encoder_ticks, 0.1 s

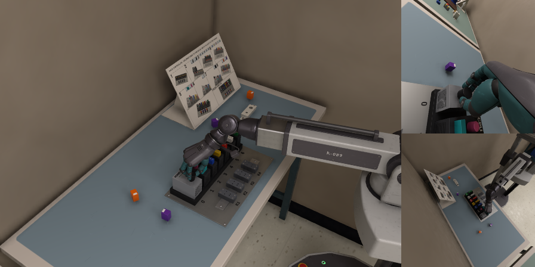R joints 6 87 68 34 -55 -61, 698 32 120, 17 0 -99, 74 67 12, 18, tips 15 32 121, 23 64 123, 6 65 122, -8 29 64, -17 31 56. Torso joints 698. Base. Camera 448 968 1142, 18 -74 -65, -97 -24 1
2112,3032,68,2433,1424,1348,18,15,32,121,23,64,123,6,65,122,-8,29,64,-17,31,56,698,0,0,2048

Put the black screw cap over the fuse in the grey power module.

2107,3043,88,2392,1368,1402,3,16,44,117,22,58,121,6,58,120,-8,29,63,-16,31,57,698,0,0,2048
